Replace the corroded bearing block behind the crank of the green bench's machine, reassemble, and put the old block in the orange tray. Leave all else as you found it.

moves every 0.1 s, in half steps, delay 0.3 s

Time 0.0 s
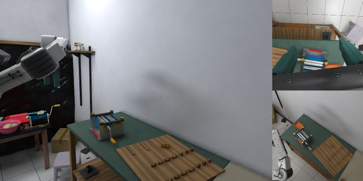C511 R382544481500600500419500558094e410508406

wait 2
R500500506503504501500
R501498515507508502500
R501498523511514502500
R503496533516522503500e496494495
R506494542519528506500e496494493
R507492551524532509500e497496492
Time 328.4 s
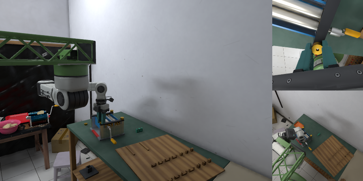C511 R447609505500600500576500435023e365552499

R500498500500494500500
R500498500500458500500
R500498500500418500500
R500500500500398500500e502506499
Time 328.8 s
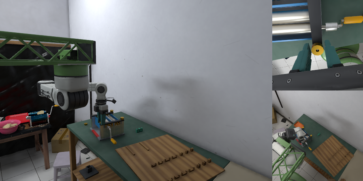C511 R447610505500600500563500422033e365552499

R500500500500394500500
R500500500500392500500
R500500500500392500500e502506499
R500500500500394500500
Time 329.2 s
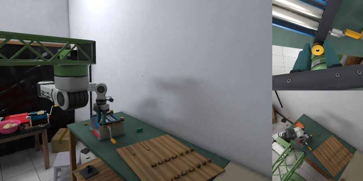C511 R447610505500600499596500470031e365553499

R500498500500394500500
R500498500500394500500
R500500500500394500500e502508499
R500500500500394500500
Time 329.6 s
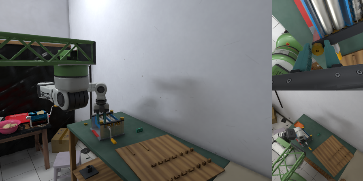C511 R447610505501600500588500547031e364556498

R500500500500394500500
R499500498498394501500e502512499
R499500498498394501500
R502500499500392500500
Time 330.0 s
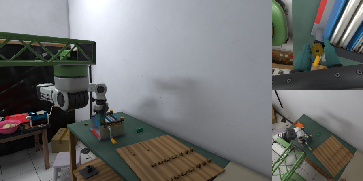C511 R447609505501600500529499596031e364558498

R502500499500392500500e503508501
R500498500500394500500
R498498501500394500500
R500500500500394500500e499482503
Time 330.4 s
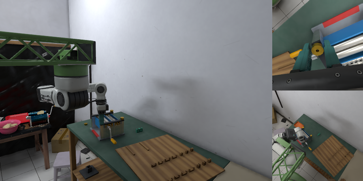C511 R447610505501600500453500588031e365560498

R500500500498394501500e499470504
R500500500500394500500
R500500500500394500500
R499500498500394500500e502512499
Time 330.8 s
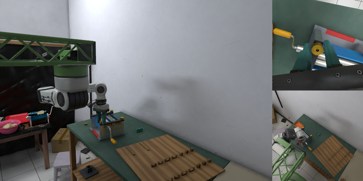C511 R447610505500600501404500529031e365558498

R500498500500400500500
R500500500500436500500
R500500500
R500500500500496500500
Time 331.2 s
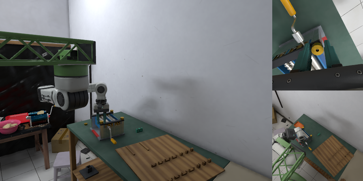C511 R447610505499600500411500454031e365561498

R500498500500500500469
hold
hold
hold
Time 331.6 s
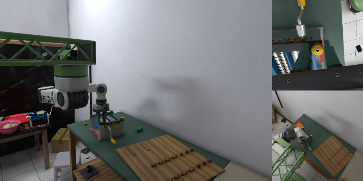C511 R447609505499600500422500438031e365561498

hold
hold
R500500500500508500500
R500500500500544500500
R500500500500582500500e498486501
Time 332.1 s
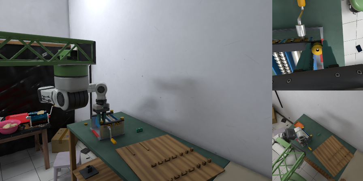C511 R447609505499600500422500438023e365561498

R500500500500602500500
R500500500500606500500
R500500500500606500500e498486501
R500500500500606500500
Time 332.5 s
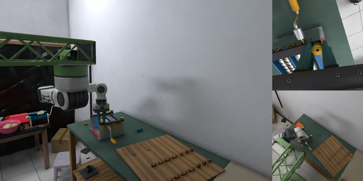C511 R447609505500600500404500474023e365559499

R500500500500606500500
R500500500500608500500e496488499
R500500500500608500500
R500500500500606500500
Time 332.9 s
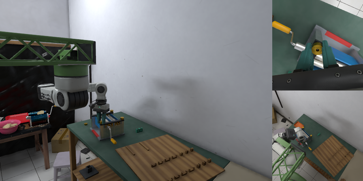C511 R447609505500600501413500549023e365557499

R500500500500606500500e496490499
R500500500500606500500
R500500500500606500500
R500500500500606500500e498486501
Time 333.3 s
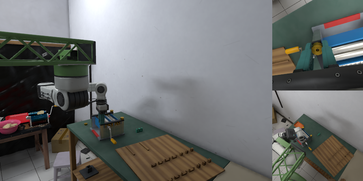C511 R447610505500600500474500596023e365554499

R498500501500608500500
R498500501500608500500
R498500501500606500500
R500500500500606500500e498490501
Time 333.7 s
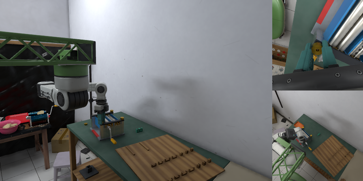C511 R447610505500600500550500587023e365552499

R500500500500606500500
R500500500500606500500e500508500
R500500500500606500500
R500500500500608500500
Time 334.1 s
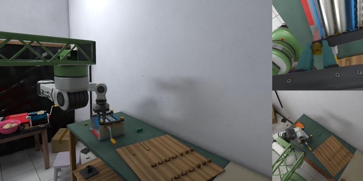C511 R447610505500600500596500526023e365551499

R500498500500608500500
R500498500500600500500
R500498500500562500500
R500498500500524500500
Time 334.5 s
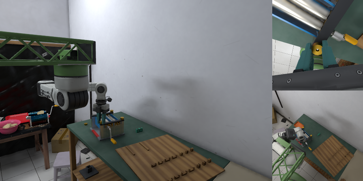C511 R447610505500600500587500450023e365552499

hold
hold
R500498500500500500510
R500498500500500500508
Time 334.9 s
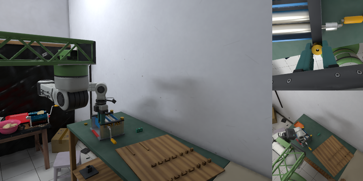C511 R447610505500600500562500421023e365552499

hold
hold
R500500500500492500500
R500500500500454500500e500498500
R500500500500414500500
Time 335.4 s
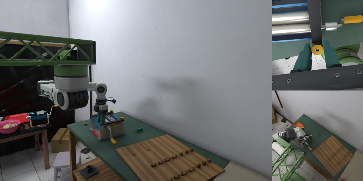C511 R447609505500600500562500421033e365551499

R500500500500396500500
R500500500500392500500e502508499
R500500500500390500500
R500500500500390500500
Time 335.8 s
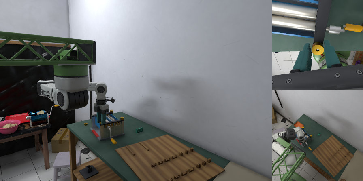C511 R447610505500600500589500454031e365552499

R502500499500390500500e500510500
R500498500500392500500
R500498500500392500500e497504499
R500500500500390500500
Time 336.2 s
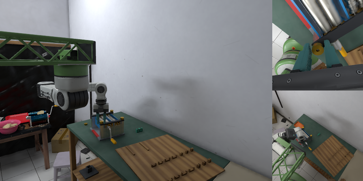C511 R447610505500600500595500532031e365555499

R500500500500390500500
R500500500500390500500
R499500498500392500500e502508499
R499500498498392501500
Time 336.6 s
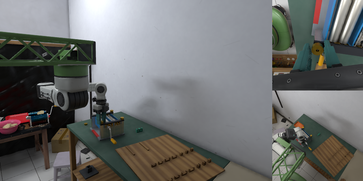C511 R447610505500600500543500590031e364557498

R500498500498390501500
R502500499500390500500e503510501
R500500500500390500500
R500500500500392500500
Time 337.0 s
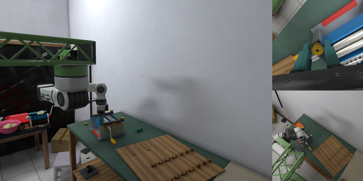C511 R447610505500600500465500594031e365559498

R500498500500392500500e502512499
R500498500500390500500e499478503
R500500500500390500500e497470503
R500500500500390500500
